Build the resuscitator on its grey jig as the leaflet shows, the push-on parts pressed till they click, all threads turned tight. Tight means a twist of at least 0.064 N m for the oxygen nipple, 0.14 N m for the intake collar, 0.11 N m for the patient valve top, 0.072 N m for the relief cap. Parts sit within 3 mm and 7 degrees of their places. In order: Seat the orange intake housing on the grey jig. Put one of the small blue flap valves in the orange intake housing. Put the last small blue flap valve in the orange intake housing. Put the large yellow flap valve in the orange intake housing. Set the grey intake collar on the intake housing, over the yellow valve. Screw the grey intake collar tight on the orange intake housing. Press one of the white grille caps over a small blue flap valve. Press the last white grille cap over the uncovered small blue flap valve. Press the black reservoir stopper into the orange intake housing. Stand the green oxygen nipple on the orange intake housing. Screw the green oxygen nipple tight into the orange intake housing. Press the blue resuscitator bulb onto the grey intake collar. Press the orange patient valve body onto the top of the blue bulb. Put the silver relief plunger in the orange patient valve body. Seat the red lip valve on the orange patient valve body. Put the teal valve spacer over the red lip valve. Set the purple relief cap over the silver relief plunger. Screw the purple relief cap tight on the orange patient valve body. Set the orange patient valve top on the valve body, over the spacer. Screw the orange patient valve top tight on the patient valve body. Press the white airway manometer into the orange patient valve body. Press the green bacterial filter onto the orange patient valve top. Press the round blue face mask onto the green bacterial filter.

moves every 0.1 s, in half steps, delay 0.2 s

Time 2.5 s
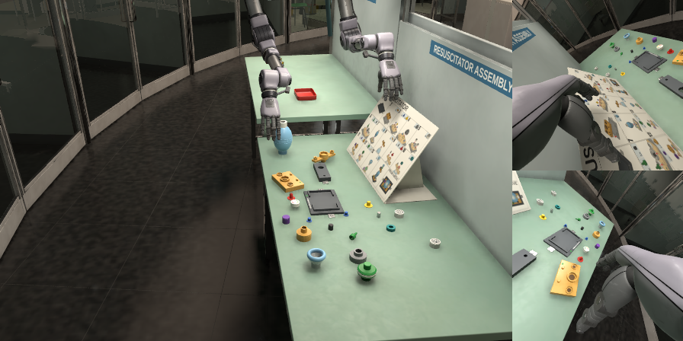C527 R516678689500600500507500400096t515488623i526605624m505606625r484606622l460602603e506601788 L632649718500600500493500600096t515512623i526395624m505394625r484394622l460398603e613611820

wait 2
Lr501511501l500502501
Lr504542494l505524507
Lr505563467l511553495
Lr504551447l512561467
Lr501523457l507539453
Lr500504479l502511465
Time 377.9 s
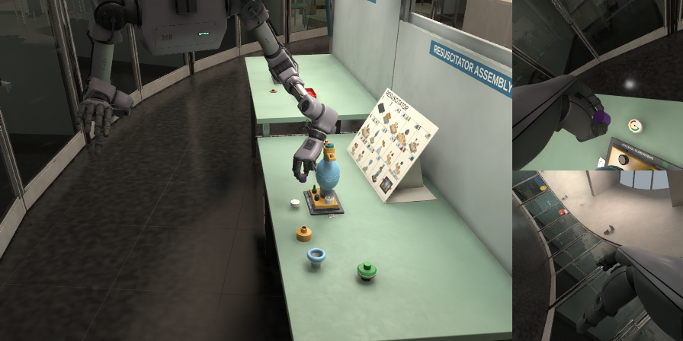C527 R403608509500566424540431440096t515488623i526605624m505606625r484606622l460602603e361626627 L538689616500600500566500575020t514472624i522437626m505437625r488457556l472460551e524614700

R500450500e502460496 L500450500e505454504
R500460500e500460500 L500460500e500460500
R500460500e500460500 L500460500e500460500
R500458500e500460500 L500458500e500460500
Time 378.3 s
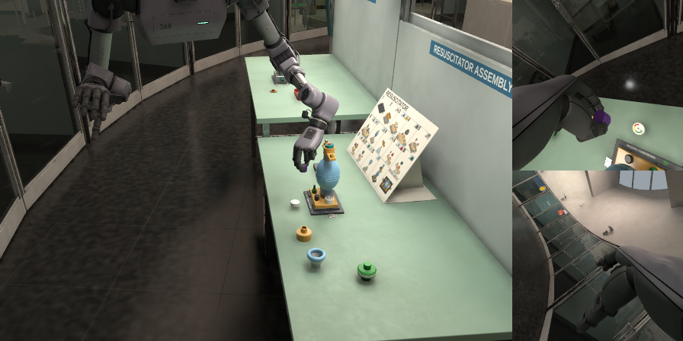C527 R403598509500565424540431440096t515488623i526605624m505606625r484606622l460602603e361617626 L539679615500600500566500575020t514472624i522437626m505437625r488457556l472460551e525604701

R500460500e501460502 L502458499t503487496e500460500
R500462500e501458502 L500462500e499460498
R500462500e501460502 L500462500e497462499
R500462500e501460502 L500462500e497462499
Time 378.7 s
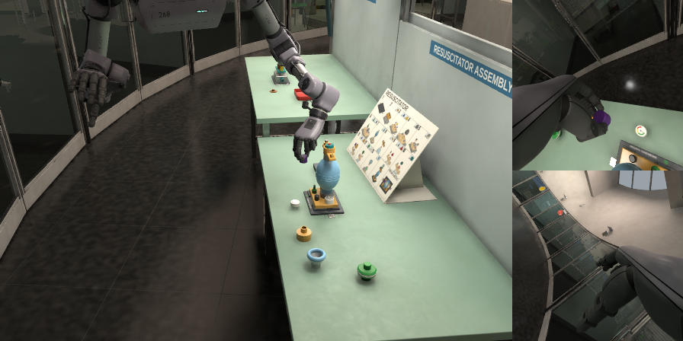C527 R403589509500565424540431440096t515488623i526605624m505606625r484606622l460602603e361608626 L539670616500600500566500575020t514472624i522437626m505437625r488457556l472460551e525595701

R500460500e500458500 L500460500e500460500
R500464500e499460503 L500462500e497462499
R500468500e499458506 L500468500e495464496
R500484500e500472507 L500484500e492478495
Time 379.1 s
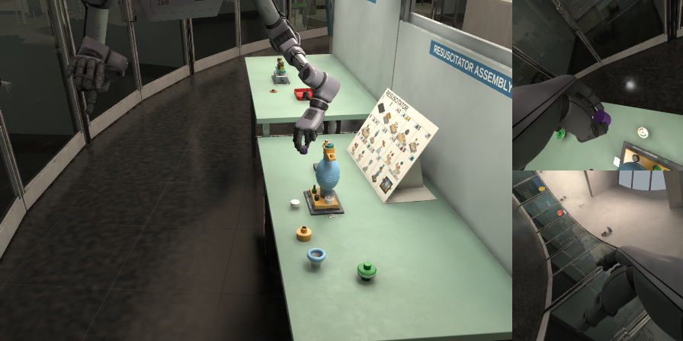C527 R403580509500566425540431440096t515488623i526605624m505606625r484606622l460602603e361599626 L539661616500600500566500575020t516472624i522436626m505437625r488457556l472460551e525586701

hold
R500500500
hold
Lt500487497
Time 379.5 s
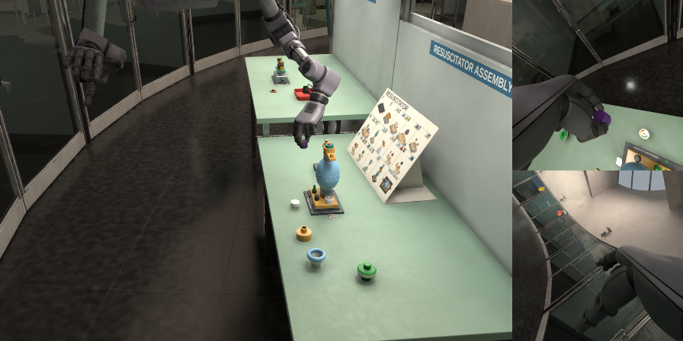C527 R403576509500566424540431440096t515488623i526605624m505606625r484606622l460602603e361593627 L539657616500600500566500575020t516472624i522436626m505437625r488457556l472460551e524581700

hold
L506500506
L517498520
L531498537
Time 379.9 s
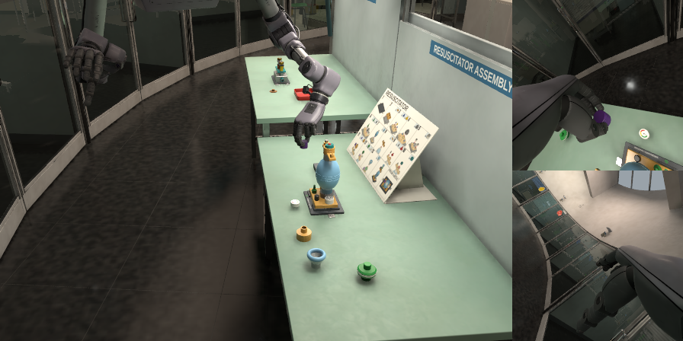C527 R403576509500566424540431440096t515488623i526605624m505606625r484606622l460602603e361593627 L539657616500600500566500575020t515472624i522437626m505437625r488457556l472460551e524581700

L544498550
L550496556
L558496565
L560496568
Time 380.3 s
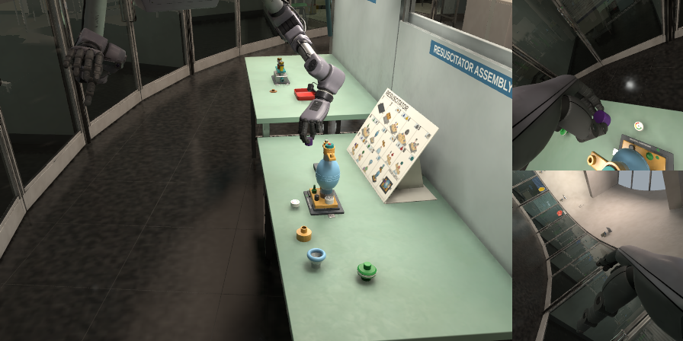C527 R403576509500566424540431440096t515488623i526605624m505606625r484606622l460602603e361593627 L545657623500600500566500575020t514472624i522437626m505437625r488457556l472460551e532574705

L553496561
L544502550
L533512536
L521520525
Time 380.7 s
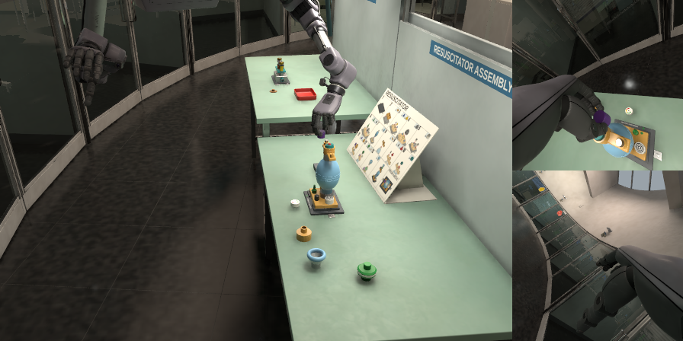C527 R403576509500566424540431440096t515488623i526605624m505606625r484606622l460602603e361593627 L557656637500600500566500575020t514472624i522437626m505437625r488457556l472460551e545558709

L509522511
L502518503
Lt503487497
hold
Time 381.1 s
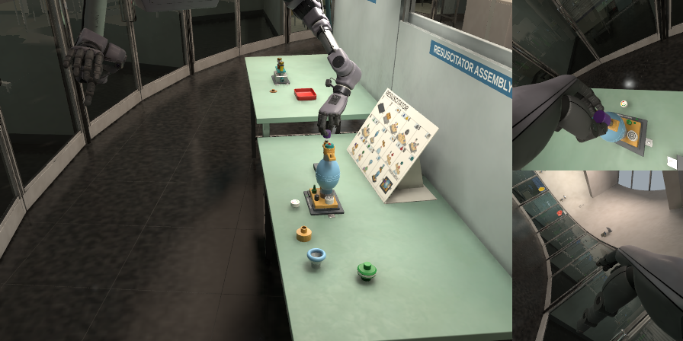C527 R403576509500566424540431440096t515488623i526605624m505606625r484606622l460602603e361593627 L562660643500600500566500575020t514472624i522437626m505437625r488457556l472460551e546558708

hold
hold
hold
hold
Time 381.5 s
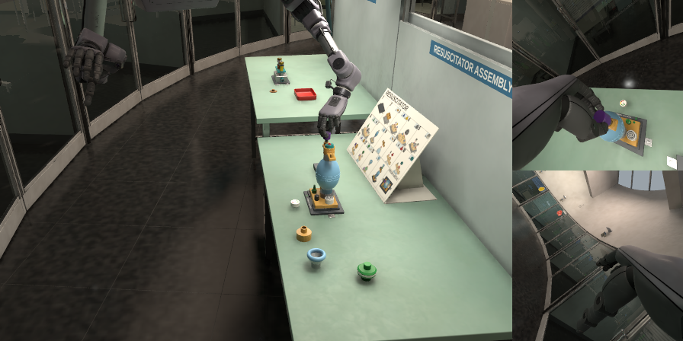C527 R403576509500566424540431440096t515488623i526605624m505606625r484606622l460602603e361593627 L562660643500600500566500575020t516472624i522437626m505437625r488457556l472460551e545559708

L498506501
L498512501
L499514498
L499512498t500487496m500505498
L500510500
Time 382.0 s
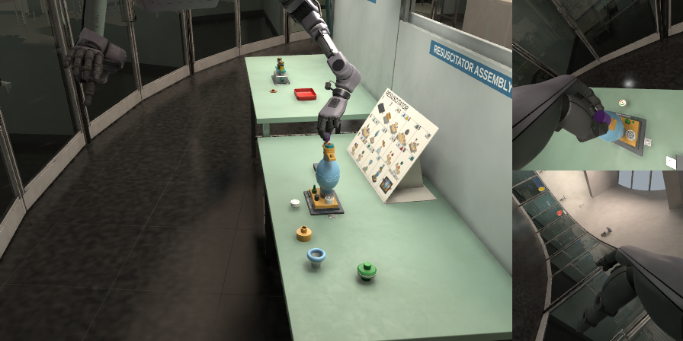C527 R403576509500566424540431440096t515488623i526605624m505606625r484606622l460602603e361593627 L562662643500600500566500575020t516472624i522437626m505437625r488457556l472460551e544561708

L500510500
L500508500
L500508500
L502508499
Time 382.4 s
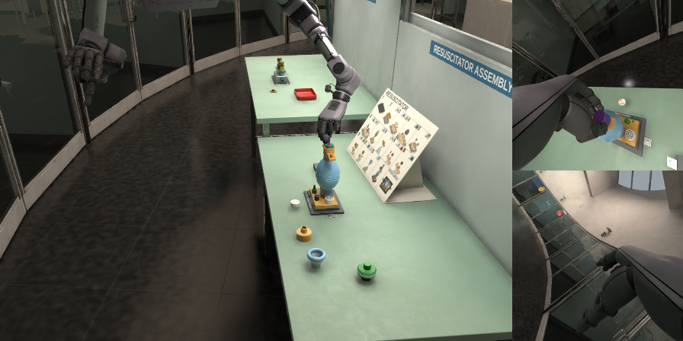C527 R403576509500566424540431440096t515488623i526605624m505606625r484606622l460602603e361593627 L562665643500600500566500575020t514472624i522437626m505437625r488457556l472460551e542564706

L500506500
hold
L500502500
hold
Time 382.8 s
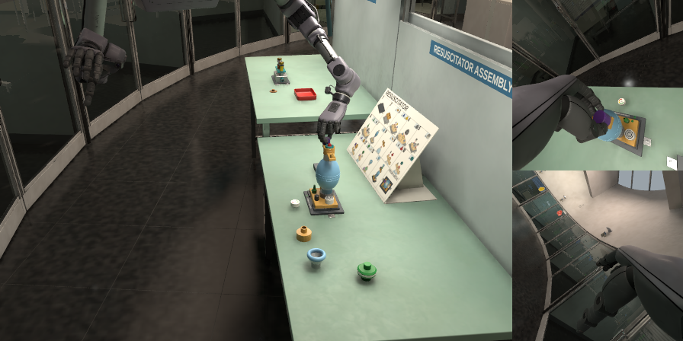C527 R403576509500566424540431440096t515488623i526605624m505606625r484606622l460602603e361593627 L562666643500600500566500575020t514473624i522437626m505437625r488457556l472460551e541566706

hold
L500500500500506500500t502484496i499509497m500506498
L500500500499514498500t503482495i499510496m500507497
L500500500499524498500t503484496i499509497
L500500500500540500500t502487497i500507498m500505498
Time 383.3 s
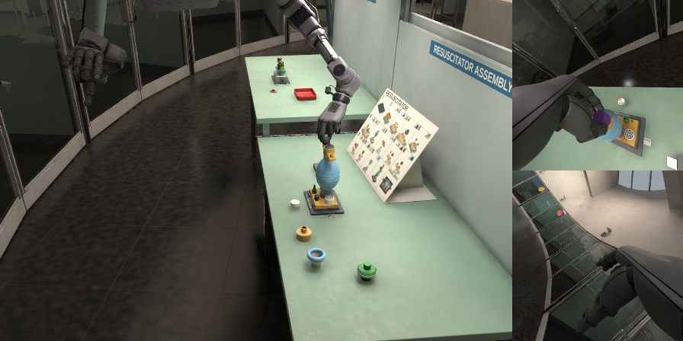C527 R403576509500566424540431440096t515488623i526605624m505606625r484606622l460602603e361593627 L562666643500600500567500574020t514473624i522437626m505437625r488457556l472460551e541566705

L502500499500564500500
L501502502502588499500t501486496i499508497
L501502502503598501500t501484496i499509497m500506498
L503500501503598501500t501482495i499510497
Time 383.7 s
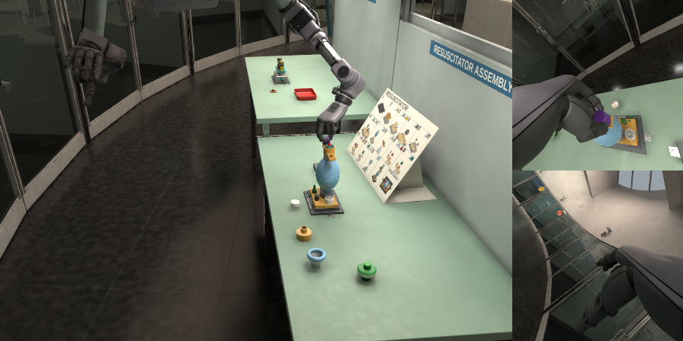C527 R403576509500566424540431440096t515488623i526605624m505606625r484606622l460602603e361593627 L562666643500600499587500550020t515473624i522437625m505438624r488457556l472460551e541570700

L502500499502600499500t502481495m500507497
L500502500502600499500m500508497
L502502499502600499500
L502500499502592499500
